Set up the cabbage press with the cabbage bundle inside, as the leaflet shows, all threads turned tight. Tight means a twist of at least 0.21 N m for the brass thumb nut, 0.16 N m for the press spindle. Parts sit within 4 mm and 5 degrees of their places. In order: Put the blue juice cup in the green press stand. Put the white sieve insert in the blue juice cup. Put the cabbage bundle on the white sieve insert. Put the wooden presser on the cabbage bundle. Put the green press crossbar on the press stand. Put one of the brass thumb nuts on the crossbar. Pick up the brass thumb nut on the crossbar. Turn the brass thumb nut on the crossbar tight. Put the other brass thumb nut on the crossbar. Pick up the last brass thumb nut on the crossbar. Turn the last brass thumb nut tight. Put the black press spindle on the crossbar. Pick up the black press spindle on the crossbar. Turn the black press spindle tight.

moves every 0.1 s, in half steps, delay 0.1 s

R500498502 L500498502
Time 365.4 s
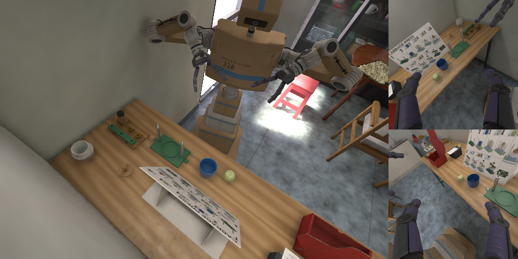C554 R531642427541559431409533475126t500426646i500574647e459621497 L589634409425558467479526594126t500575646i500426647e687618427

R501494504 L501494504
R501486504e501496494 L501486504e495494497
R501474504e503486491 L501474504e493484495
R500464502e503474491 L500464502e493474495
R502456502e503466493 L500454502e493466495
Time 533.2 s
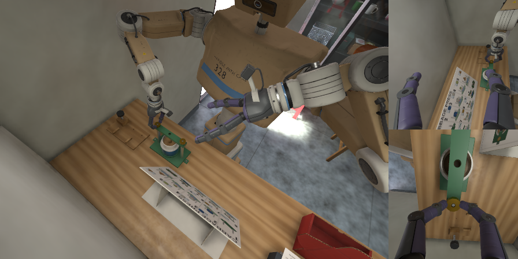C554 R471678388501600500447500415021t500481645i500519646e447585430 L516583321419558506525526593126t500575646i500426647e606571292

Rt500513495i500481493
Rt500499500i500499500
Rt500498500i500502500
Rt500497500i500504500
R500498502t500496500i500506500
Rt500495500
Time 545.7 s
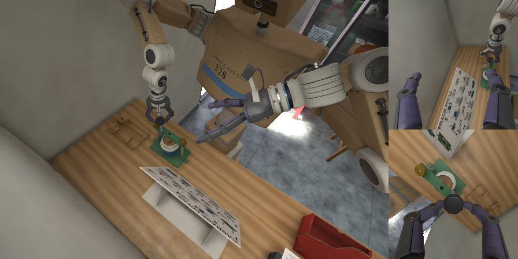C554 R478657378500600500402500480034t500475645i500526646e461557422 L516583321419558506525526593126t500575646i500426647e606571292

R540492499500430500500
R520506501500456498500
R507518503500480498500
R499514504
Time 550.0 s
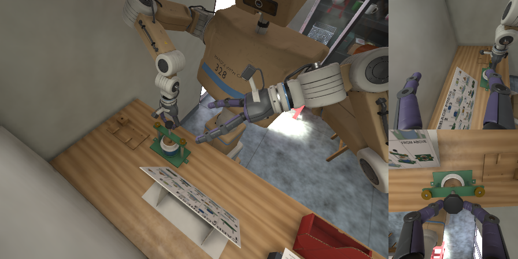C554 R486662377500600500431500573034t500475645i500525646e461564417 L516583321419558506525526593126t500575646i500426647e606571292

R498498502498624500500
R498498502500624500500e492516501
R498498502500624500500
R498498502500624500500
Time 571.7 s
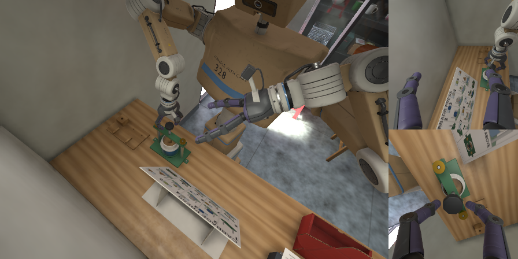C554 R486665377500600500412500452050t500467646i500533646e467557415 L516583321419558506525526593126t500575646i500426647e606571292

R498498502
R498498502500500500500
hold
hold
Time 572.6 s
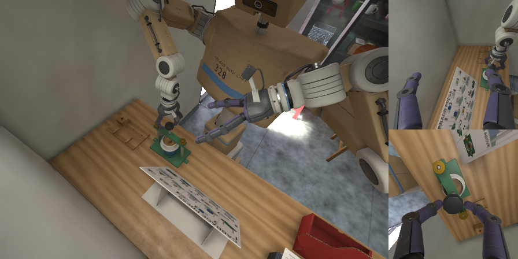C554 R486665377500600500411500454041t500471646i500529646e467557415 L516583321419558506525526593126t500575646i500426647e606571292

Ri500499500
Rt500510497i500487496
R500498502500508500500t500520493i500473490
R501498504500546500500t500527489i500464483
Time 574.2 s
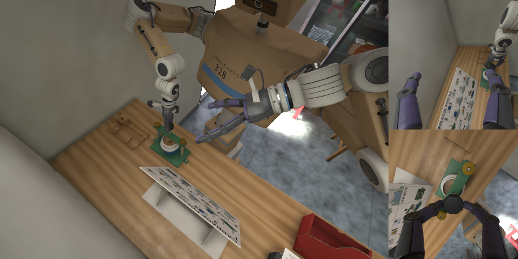C554 R486665377500600500526500597034t500474645i500525646e460567416 L516583321419558506525526593126t500575646i500426647e606571292

R500498502500618500500i500471489e492516501
R500498502500618500500
R501498504500616500500
R501498504500618500500e496512501
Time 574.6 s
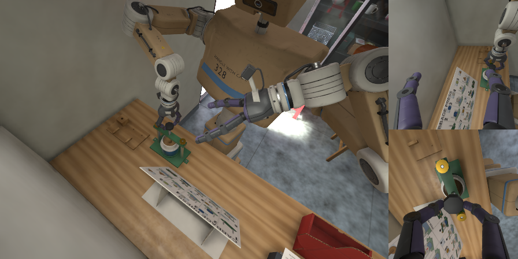C554 R486665377500600500589500546034t500474645i500525646e458571416 L516583321419558506525526593126t500575646i500426647e607571292

R500498502500620500500e504498497
R500498502500616500500
R501498504500618500500e498506500
R501498504500618500500e504498497
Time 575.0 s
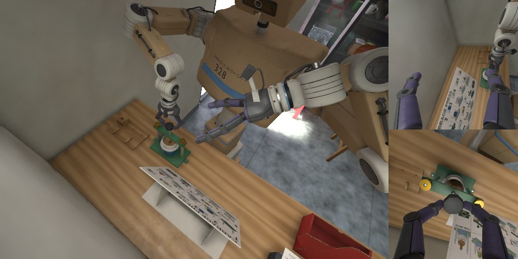C554 R486665377500600500593500464034t500474645i500525646e458573417 L516583321419558506525526593126t500575646i500426647e606571292

R500498502500618500500
R500498502500618500500e502500498
R500498502500618500500e504496497
R500498502500616500500
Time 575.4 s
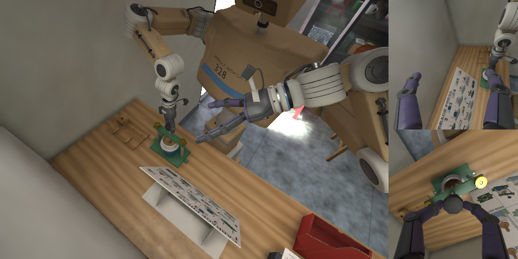C554 R486665377500600500535500406034t500474645i500525646e458573417 L516583321419558506525526593126t500575646i500426647e606571292

R500498502500610500500
R500498502500572500500
R501498504500528500500
Rt500519493i500472489
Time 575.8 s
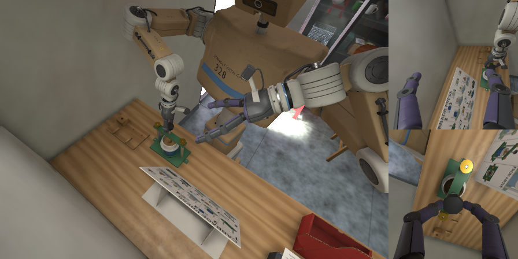C554 R486666377500600500474500404034t500474645i500525646e457575417 L516583321419558506525526593126t500575646i500426647e606571292

hold
Rt500515496i500479493
Rt500505499i500493498
Rt500499500i500501500
Rt500497500i500503500
R500498502t500495500i500504500
Rt500494500i500506500
hold
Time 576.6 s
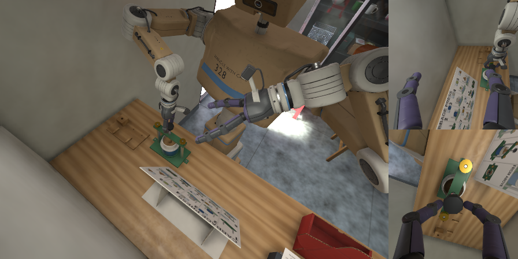C554 R486666377500600500473500404041t500471646i500528646e457575417 L516583321419558506525526593126t500575646i500426647e606571292

Rt500498500i500503500
R501498504498492500500
R501498504498456500500e504490499
R499498504500416500500
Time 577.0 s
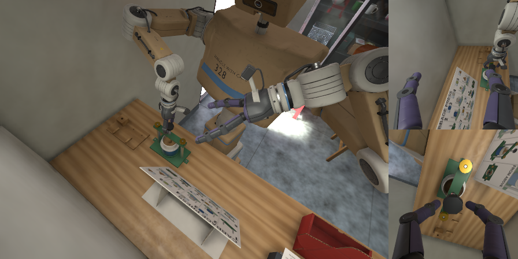C554 R486666377500600500475500403050t500467646i500533646e457575417 L516583321419558506525526593126t500575646i500426647e606571292

R499496504500396500500
R501496504500392500500
R501498504500392500500e510482496
R501498504500390500500
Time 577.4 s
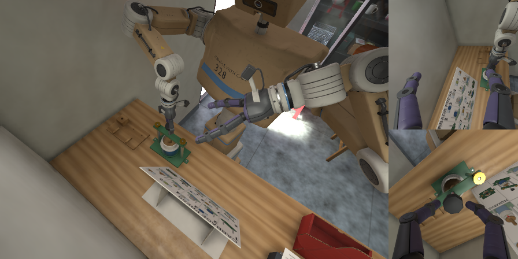C554 R486665377500600500540500408050t500467646i500533646e458572417 L516583321419558506525526593126t500575646i500426647e606571292

R501498504500390500500
R501498504500390500500
R501498504500388500500e512480496
R501498504498390500500
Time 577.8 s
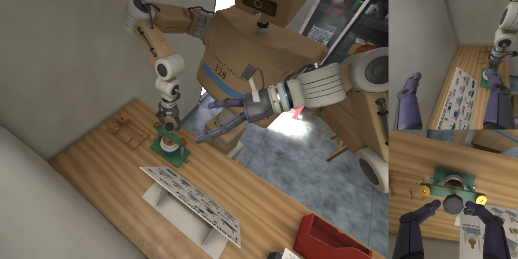C554 R486666377500600500593500464050t500467646i500533646e460568416 L516583321419558506525526593126t500575646i500426647e606571292

R501496504498390500500
R501496504500390500500
R501498504500392500500e515482493
R500498502500388500500
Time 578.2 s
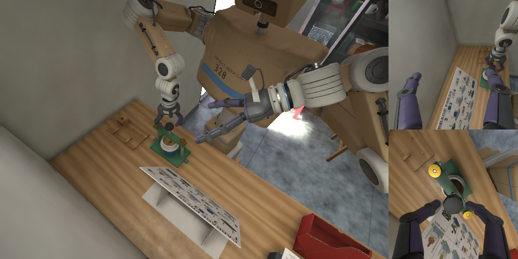C554 R486666378500600500592500539050t500467646i500533646e462564416 L516583321419558506525526593126t500575646i500426647e606571292

R501498504500390500500
R501498504500398500500
R501498504500432500500
hold
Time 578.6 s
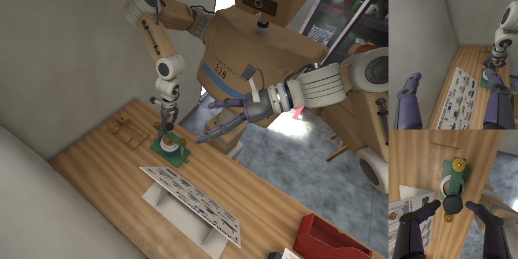C554 R486666377500600500538500592050t500467646i500533646e465561415 L516583321419558506525526593126t500575646i500426647e606571292

hold
hold
R500498502498490500500t500512500i500489500
R500498502498480500500
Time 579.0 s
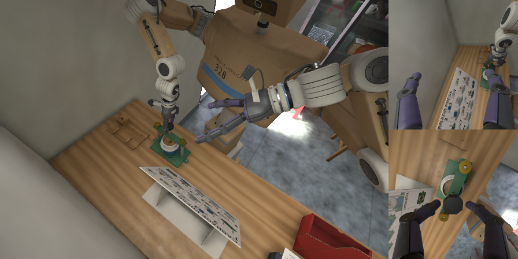C554 R486666377500600501527500596050t500467646i500533646e465560415 L516583321419558506525526593126t500575646i500426647e606571292

R500496502500484500500t500510500i500489500
R501496504500492500500t500505498i500491497
Rt500515494i500476491
Rt500525489i500463482
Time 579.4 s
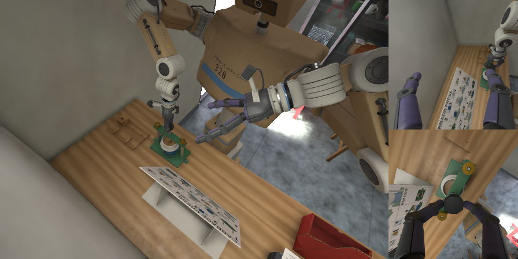C554 R486665377500600500517500599037t500474647i500527647e465560415 L516583321419558506525526593126t500575646i500426647e606571292

Rt500526489
R501498504500508500500t500528488i500462482
R501498504500548500500t500527489
R501496504500592500500e490512502
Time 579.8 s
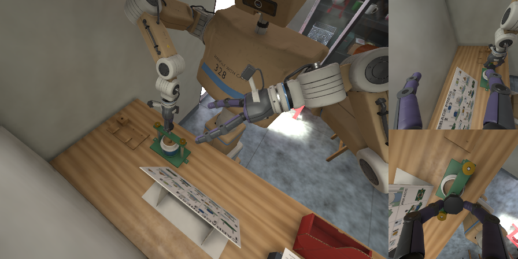C554 R486666377500600500519500598034t500475645i500526646e465560415 L516583321419558506525526593126t500575646i500426647e606571292

R501498504500616500500
R501498504500620500500
R501498504500620500500e487518504
R501498504500622500500
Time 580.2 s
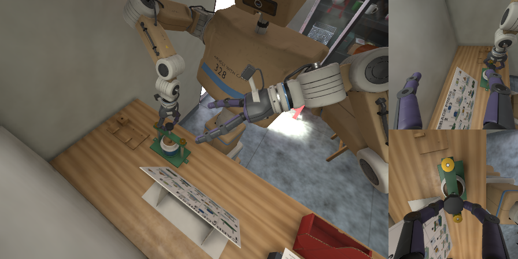C554 R486666377500600500580500560034t500475646i500526646e463564415 L516583321419558506525526593126t500575646i500426647e607571292

R501498504500624500500
R501498504498622500500e490520502
R500498502498622500500
R500498502500622500500
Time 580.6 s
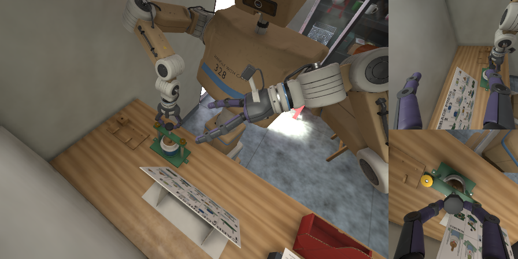C554 R486666377500600500598500478034t500475646i500526646e460567416 L516583321419558506525526593126t500575646i500426647e607571292

R500498502500612498500
R500498502500600500500e494514501
R500498502500586500500
R500498502500578500500
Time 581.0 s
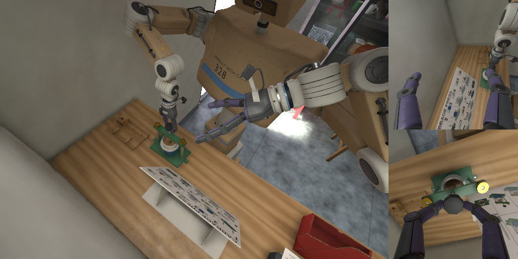C554 R486666377500600500553500415034t500475646i500526646e458571416 L516583321419558506525526593126t500575646i500426647e606571292

R500498502500562500500
R500498502500548500500
R500496502498528500500
R500496502498512500500
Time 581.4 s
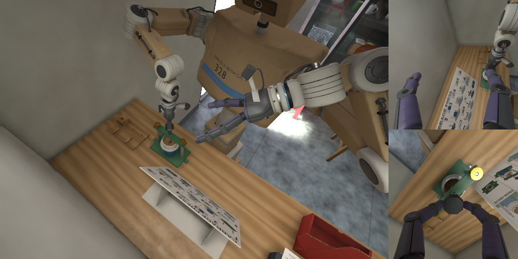C554 R486666377500600500509500400034t500475646i500526646e458574416 L516583321419558506525526593126t500575646i500426647e606571292

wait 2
R500498502500500500500t500521492i500470488
Rt500507498i500489497
Rt500499500i500501500
Rt500497500i500503500
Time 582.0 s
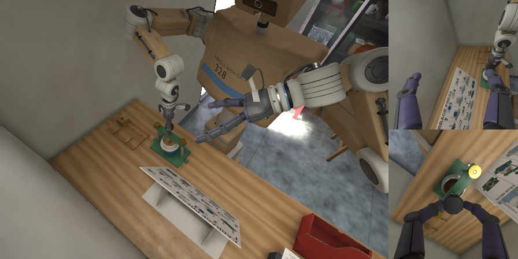C554 R486666377500600500504500400036t500474646i500526646e457574416 L516583321419558506525526593126t500575646i500426647e606571292

Rt500496500i500505500
Rt500495500i500506500
Rt500495500i500504500
Rt500498500
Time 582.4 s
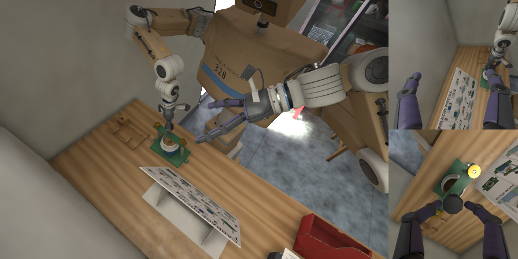C554 R486666377500600500504500400046t500468646i500531646e457574416 L516583321419558506525526593126t500575646i500426647e606571292

hold
hold
R501468504t500489500i500511500
R500440500500500498500e502456514
R494418487497500494500
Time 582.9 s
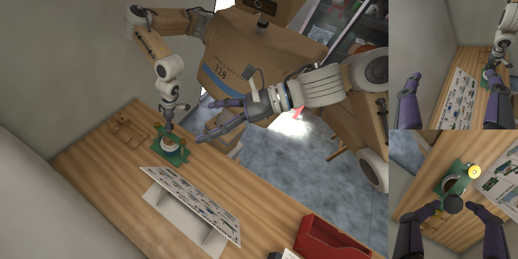C554 R486664377500600500504500400052t500465646i500534646e457573417 L516583321419558506525526593126t500575646i500426647e606571292

R491416473496500490500t500497500i500504500e507446519
R491424469500500498500e529442501
R491436473503500508500e542446485
R496462487
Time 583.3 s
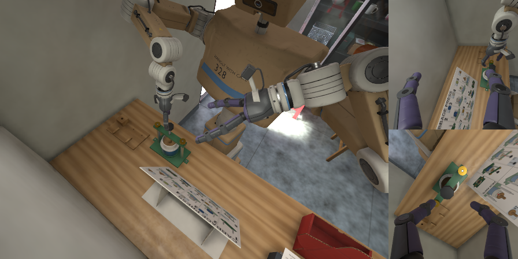C554 R485648372504600498504498400070t500456646i500543646e460561420 L516583321419558506525526593126t500575646i500426647e606571292

hold
hold
R499498504
hold
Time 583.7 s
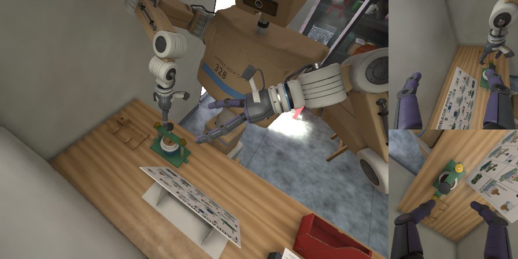C554 R484644370500600500504500400070t500456646i500543646e464557418 L516583321419558506525526593126t500575646i500426647e606571292

hold
hold
hold
hold
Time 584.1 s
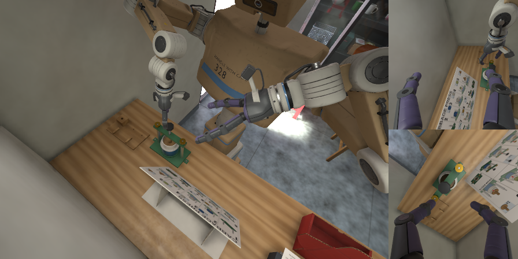C554 R484644370500600500504500400070t500456646i500543646e464557418 L516583321419558506525526593126t500575646i500426647e607571292

hold
hold
hold
hold
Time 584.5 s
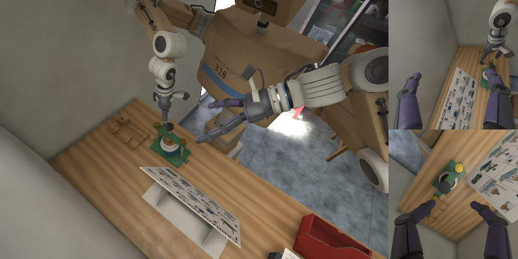C554 R484644370500600500504500400070t500456646i500543646e464557418 L516583321419558506525526593126t500575646i500426647e606571292

hold
hold
hold
hold
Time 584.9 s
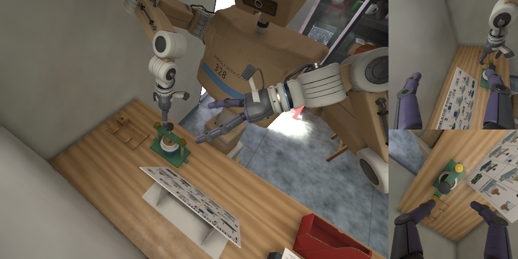C554 R484644370500600500504500400070t500456646i500543646e464557418 L516583321419558506525526593126t500575646i500426647e606571292

done
